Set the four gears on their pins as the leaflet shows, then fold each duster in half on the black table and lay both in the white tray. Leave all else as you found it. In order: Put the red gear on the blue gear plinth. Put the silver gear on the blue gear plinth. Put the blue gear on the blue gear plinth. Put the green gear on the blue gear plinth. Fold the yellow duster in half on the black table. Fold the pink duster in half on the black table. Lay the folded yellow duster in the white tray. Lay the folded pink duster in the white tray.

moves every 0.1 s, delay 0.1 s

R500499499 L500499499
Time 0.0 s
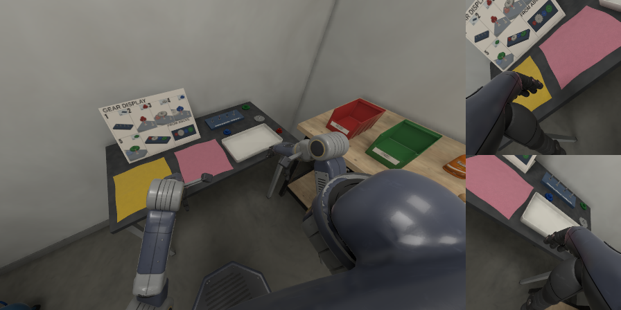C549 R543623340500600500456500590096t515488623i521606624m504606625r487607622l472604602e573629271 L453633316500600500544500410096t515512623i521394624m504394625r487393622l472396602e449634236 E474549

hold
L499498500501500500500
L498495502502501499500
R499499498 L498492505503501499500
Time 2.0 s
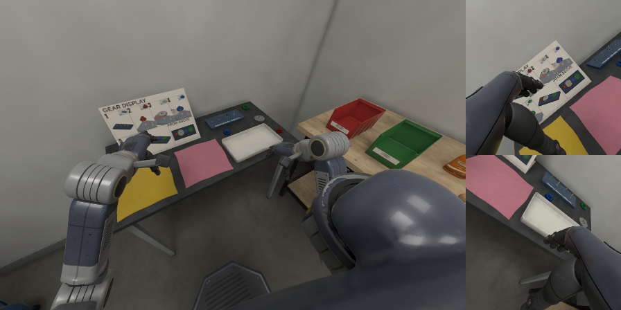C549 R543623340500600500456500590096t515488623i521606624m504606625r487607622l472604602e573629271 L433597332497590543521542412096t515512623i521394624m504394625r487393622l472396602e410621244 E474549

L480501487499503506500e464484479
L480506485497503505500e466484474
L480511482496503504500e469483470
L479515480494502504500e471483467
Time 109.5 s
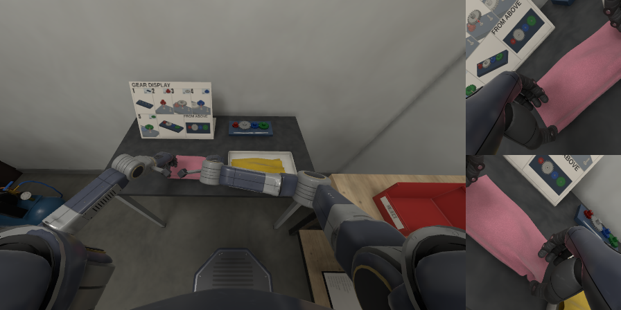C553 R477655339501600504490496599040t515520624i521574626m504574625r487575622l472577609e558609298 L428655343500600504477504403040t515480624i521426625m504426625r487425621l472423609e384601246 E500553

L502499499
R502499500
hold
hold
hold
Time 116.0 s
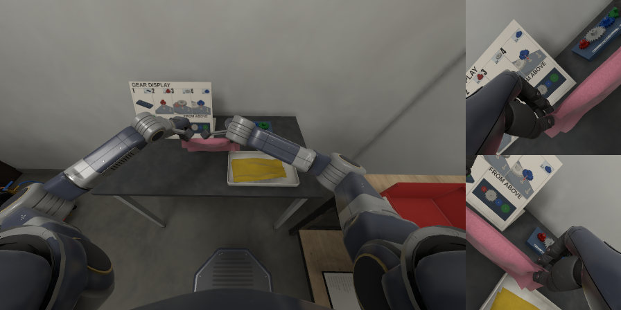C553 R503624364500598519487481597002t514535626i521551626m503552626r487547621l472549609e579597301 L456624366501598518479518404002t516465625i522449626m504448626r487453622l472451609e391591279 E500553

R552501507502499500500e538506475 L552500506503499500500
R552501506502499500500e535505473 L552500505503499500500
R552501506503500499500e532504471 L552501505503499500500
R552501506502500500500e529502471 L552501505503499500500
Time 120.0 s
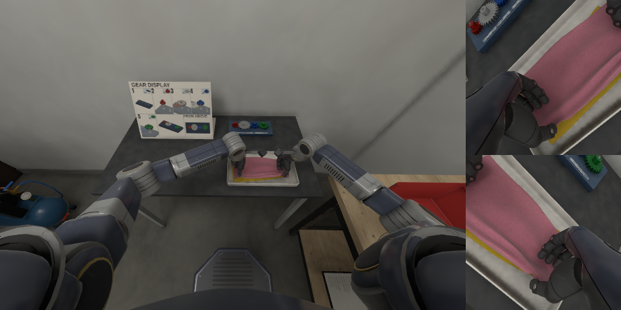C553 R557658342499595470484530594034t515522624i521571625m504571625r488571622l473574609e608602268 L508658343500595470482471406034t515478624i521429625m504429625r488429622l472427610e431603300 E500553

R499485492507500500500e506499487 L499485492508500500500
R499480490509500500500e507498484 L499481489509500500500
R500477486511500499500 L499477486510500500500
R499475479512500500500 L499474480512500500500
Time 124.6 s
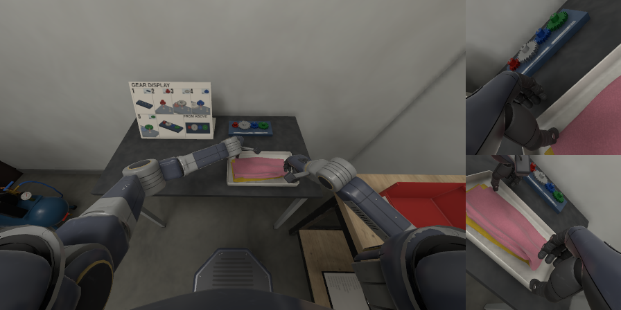C553 R557640327500600503484497599034t515522624i521571625m504572625r488572622l473574609e612605242 L506663376500599512482512402050t515484624i521420625m504420625r488420622l472417609e434602302 E500553

Lt500505500
L498499499
L499496500
L500489501e499493504
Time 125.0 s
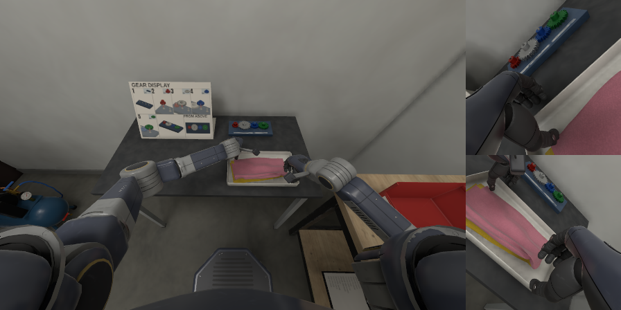C553 R557640327500600503484497599034t515522624i521571625m504572625r488572622l473574609e612605242 L505663375500599512482512402053t515488624i521420625m504420625r488420622l472417609e433602301 E500553

L501483502t500499500
L501477502
L502476500t500498500
L501484500
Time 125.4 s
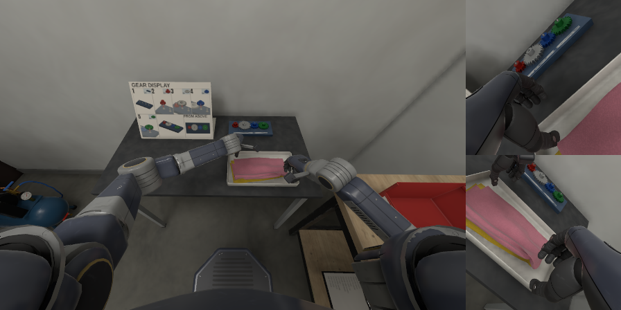C553 R557640327500600503484497599034t515522624i521571625m504572625r488572622l473574609e612605242 L506655376500599512482512402053t515488624i521420625m504420625r488420622l472417609e432599304 E500553

hold
L499499499
hold
hold
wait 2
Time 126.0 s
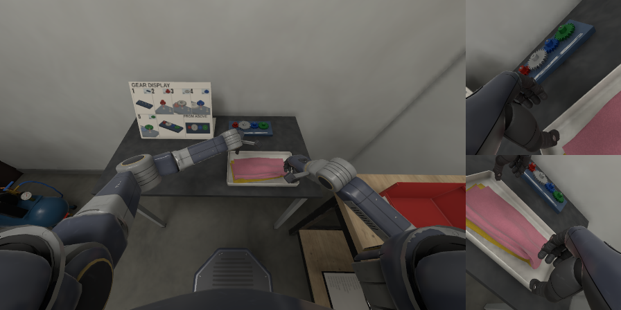C553 R557640327500600503484497599034t515522624i521571625m504572625r488572622l473574609e612605242 L506653376500599512482512402052t515487624i521420625m504420625r488420622l472417609e432598304 E500553

L499499500
hold
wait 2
R501497495t500492500i500509500m500508500r500508500l500508500 L498488493
R502494492t500491500m500509500r500509500 L497476486499500500500e490493502
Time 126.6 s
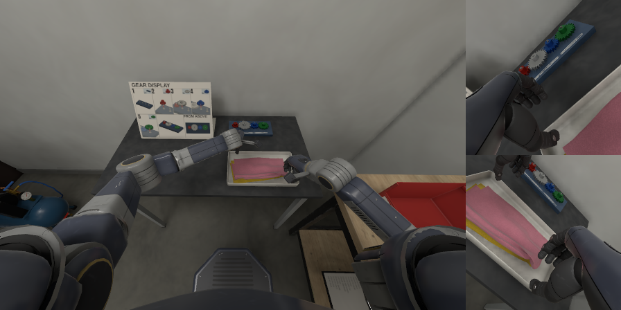C553 R557640327500600503484497599035t515522624i521572625m504572625r488572622l473575609e612604241 L506652376500599512482512402052t515487624i521420625m504420625r488420622l472417609e432598304 E500553

R503492489499500500500 L496469478e487491502
R504490487l500502500 L496468470498500500500e486493500
R505489486 L495474461497500500500e485497497
R505489485 L494480456497500500500e486501495
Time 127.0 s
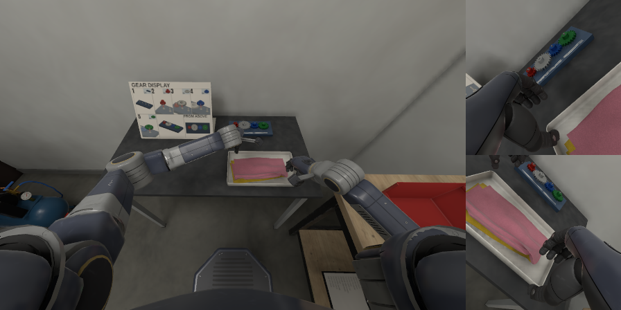C553 R559636323500600502484498599052t515514624i521580625m504580625r488581622l473582609e614602236 L505639365500599510482510402052t515487624i521420625m504420625r488420622l472417609e425595304 E500553

R506488483499500500500 L494485453497500500500e488504493
R506488482 L494487452497500501500e489505493
R506488483 L494488451497500501500e492504494
R505488485 L494488451497500500500e494504495
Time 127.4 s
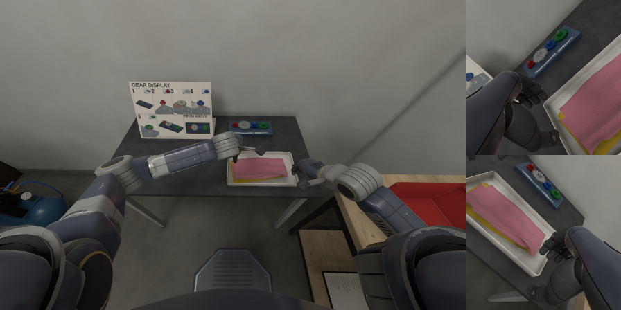C553 R562631316500600502485498599052t515513624i521580625m504580625r488581622l473583609e615598229 L502632345500600507482507402052t515487624i521420625m504420625r488420622l472417609e420597300 E500553

R505489486499500500500 L494488452497500500500e497504496
R504491487 L494489452497500501500e500504498
R504492488 L495489455497500501500e503503500
R504492489 L495490459497501501500e505503500
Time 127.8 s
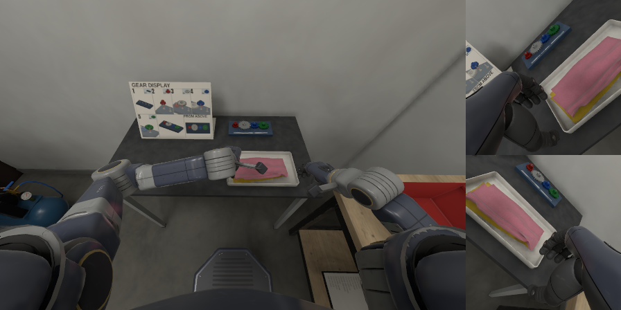C553 R564627310500600501485499599052t515513624i521580625m504580625r488581622l473583609e616595223 L500627324500600503482503402052t515487624i521420625m504420625r488420622l472417609e420599299 E500553

R503493490499500500500 L496492465e506503501
R502494492 L497494473498500500500e507503501
R501496495 L498497485
L499499495
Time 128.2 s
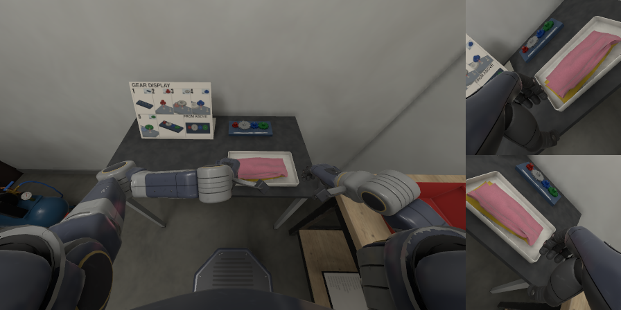C553 R566624306500600500485500599052t515513624i521580625m504580625r488581622l473583609e616593220 L498624311500600501482501402052t515487624i521420625m504420625r488420622l472417609e422600300 E500553

hold
hold
hold
hold
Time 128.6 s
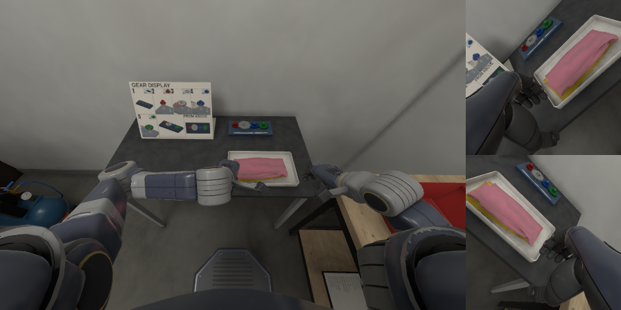C553 R566624306500600500485500599052t515513624i521580625m504580625r488581622l473583609e616593220 L498624310500600500482500402052t515487624i521420625m504420625r488420622l472417609e422600299 E500553

hold
hold
hold
hold
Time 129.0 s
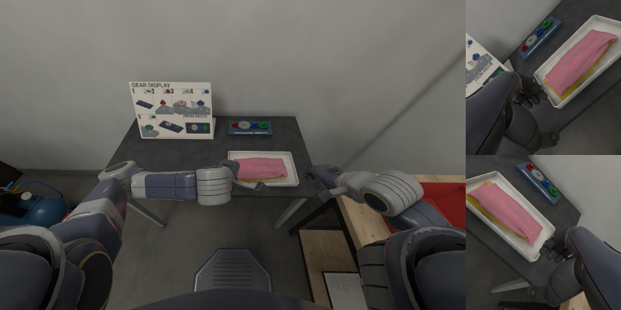C553 R566624306500600500485500599052t515513624i521580625m504580625r488581622l473583609e616593220 L498624310500600500482500402052t515487624i521420625m504420625r488420622l472417609e422600300 E500553

hold
hold
